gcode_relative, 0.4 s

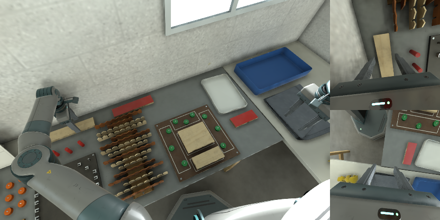R 404 -356 218, 0 0 -100, 96 26 0, 66. L 642 664 45, -1 0 -100, -97 -26 1, 74. Base. Camera 134 222 880, 53 -5 -85, -14 -99 -3

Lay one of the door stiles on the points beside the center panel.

T2 G91 G1 X0.7 Y-1.9 Z0.6
